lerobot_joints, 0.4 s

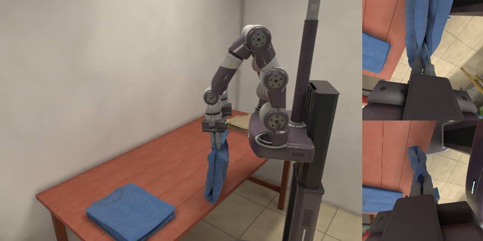R joints -42 20 -1 127 7 39 125, 274 25 1138, -11 0 -99, -99 -2 11, 9. L joints 7 7 8 137 -2 35 -103, 283 218 1139, -12 0 -99, -98 14 12, 8. Torso joints 856. Base. Camera 172 1286 1690, 22 -90 -38, -97 -23 -2
{"right_j1.pos": -42.0, "right_j2.pos": 20.3, "right_j3.pos": -0.6, "right_j4.pos": 126.6, "right_j5.pos": 6.7, "right_j6.pos": 38.5, "right_j7.pos": 125.3, "right_grip.pos": 9, "left_j1.pos": 6.6, "left_j2.pos": 6.7, "left_j3.pos": 7.6, "left_j4.pos": 137.3, "left_j5.pos": -1.6, "left_j6.pos": 35.1, "left_j7.pos": -103.2, "left_grip.pos": 9, "t1.pos": 856.0, "forward.pos": 0.0, "left.pos": 0.0, "turn_left.pos": 0.0}

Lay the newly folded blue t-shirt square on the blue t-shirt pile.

{"right_j1.pos": -41.9, "right_j2.pos": 20.2, "right_j3.pos": -0.6, "right_j4.pos": 126.6, "right_j5.pos": 6.7, "right_j6.pos": 38.6, "right_j7.pos": 125.3, "right_grip.pos": 5, "left_j1.pos": 6.5, "left_j2.pos": 6.7, "left_j3.pos": 7.5, "left_j4.pos": 137.3, "left_j5.pos": -1.6, "left_j6.pos": 35.2, "left_j7.pos": -103.2, "left_grip.pos": 4, "t1.pos": 856.0, "forward.pos": 42.4, "left.pos": 121.1, "turn_left.pos": -6.6}
